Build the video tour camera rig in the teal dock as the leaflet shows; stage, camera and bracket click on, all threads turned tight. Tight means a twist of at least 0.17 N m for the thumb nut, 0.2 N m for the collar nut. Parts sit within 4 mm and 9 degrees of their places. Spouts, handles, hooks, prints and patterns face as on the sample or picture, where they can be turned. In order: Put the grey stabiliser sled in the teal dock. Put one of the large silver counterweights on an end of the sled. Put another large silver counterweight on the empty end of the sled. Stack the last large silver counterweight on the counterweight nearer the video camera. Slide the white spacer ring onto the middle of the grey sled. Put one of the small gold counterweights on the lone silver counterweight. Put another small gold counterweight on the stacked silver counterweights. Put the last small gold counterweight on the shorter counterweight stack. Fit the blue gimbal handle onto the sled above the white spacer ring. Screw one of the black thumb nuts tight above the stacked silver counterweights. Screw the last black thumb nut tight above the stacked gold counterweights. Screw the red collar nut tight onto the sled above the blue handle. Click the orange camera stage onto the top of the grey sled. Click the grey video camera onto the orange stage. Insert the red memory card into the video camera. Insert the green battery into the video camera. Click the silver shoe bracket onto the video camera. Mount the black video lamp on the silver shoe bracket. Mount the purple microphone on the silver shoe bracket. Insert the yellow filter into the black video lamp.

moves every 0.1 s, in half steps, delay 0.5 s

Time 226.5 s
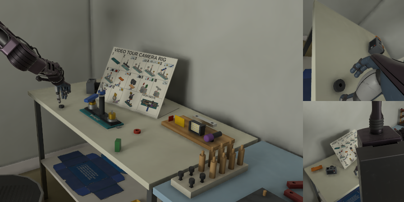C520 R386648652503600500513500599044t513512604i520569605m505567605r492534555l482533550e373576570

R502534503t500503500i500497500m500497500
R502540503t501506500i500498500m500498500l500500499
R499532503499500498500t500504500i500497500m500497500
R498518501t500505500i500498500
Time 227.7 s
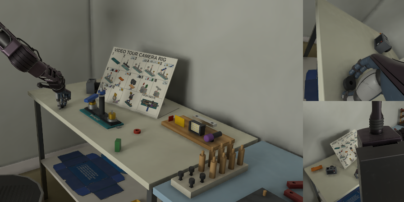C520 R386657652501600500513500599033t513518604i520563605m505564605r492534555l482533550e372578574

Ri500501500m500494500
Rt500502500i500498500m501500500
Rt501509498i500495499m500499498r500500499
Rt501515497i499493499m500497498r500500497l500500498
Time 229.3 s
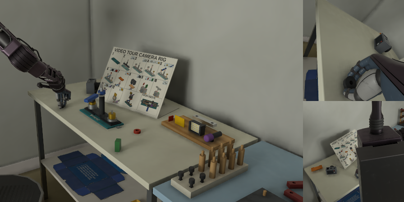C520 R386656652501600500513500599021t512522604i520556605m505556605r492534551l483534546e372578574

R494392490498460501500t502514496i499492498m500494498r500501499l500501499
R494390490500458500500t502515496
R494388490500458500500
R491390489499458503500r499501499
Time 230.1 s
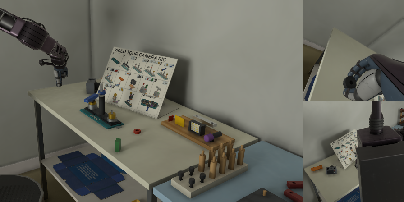C520 R385624649502600500476500597021t512523604i520556605m505556605r492535548l482535543e385555567

R492404491498462501500e509452507
R494424494500468500500e506464506
R495452496501478502500e503480505
R497478499
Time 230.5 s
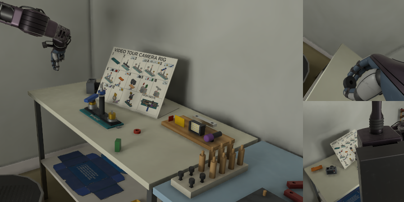C520 R383603646502600500450500587021t512523604i521556605m505556605r491536547l482535543e388543565

R498492501
hold
hold
hold
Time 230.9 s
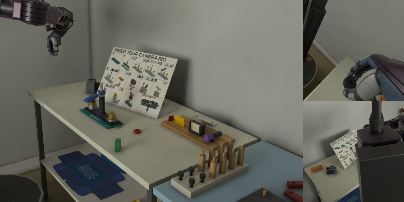C520 R382586644502600501431501572021t512523604i521556605m505556605r491536547l482535543e389534565

B501497503
B504491508
B507483515
B510476521
B512470526
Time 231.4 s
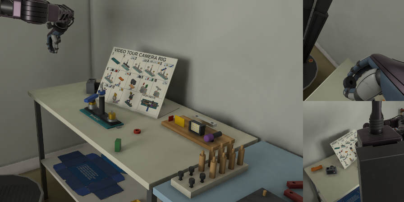C520 R382584644501600501429500571021t512523604i521556605m505556605r491536547l482535543e389532565

B515465531
Rt503514496i498491498 B518460536
B521454541
B522450544
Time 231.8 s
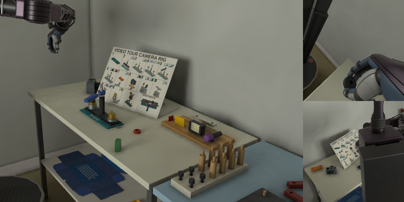C520 R384584643501600501427500568021t512523604i521556605m505556605r491536547l482535543e393532564

B524446548
B526443551
B527441553
B529438556
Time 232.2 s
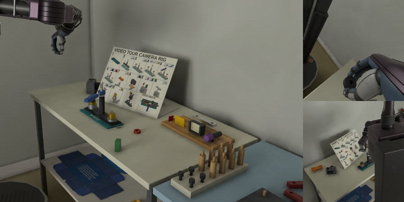C520 R391584637501600501421500561021t513523604i520556606m505556605r491536547l482535543e407532559

B529437556
B529437557
B529437557
B529438556
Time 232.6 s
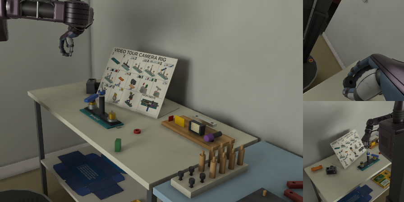C520 R403584629500600501413500549021t514523604i520556606m505556605r491536547l482535543e429532555

B528440554
B527443552
B525445550
B523448547
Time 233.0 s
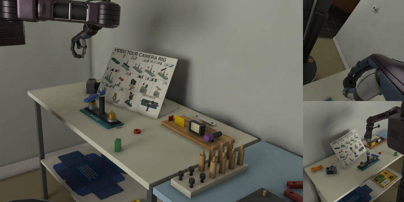C520 R418584622500600501406500533021t514523604i520556606m505556605r491536547l482535543e456532554

Rt500514496i499491497 B521452542
B519457537
B517462534
B514468529
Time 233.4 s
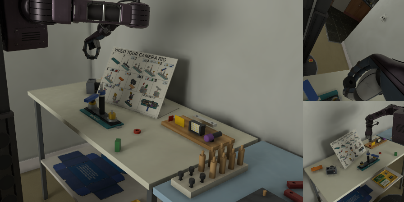C520 R433584619500600501401500517021t514523604i520556606m505556605r491536547l482535543e481532558

B511474523
B508480517
B505487511
B502494506
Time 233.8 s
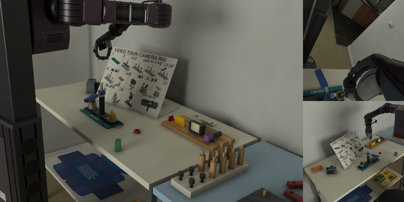C520 R445584618500600501400500505021t512523604i520556605m505556605r491536547l482535543e501532564

hold
Rt503514496
hold
hold
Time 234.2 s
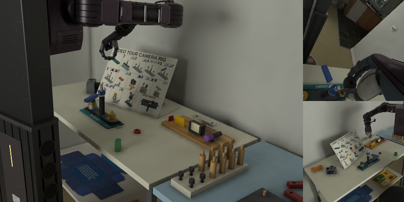C520 R451584618500600501400500498021t512523604i520556605m505556605r491536547l482535543e512532569

R501506495500492500500
R499516491500484500500
R498540489500474500500
R502562487500466500500
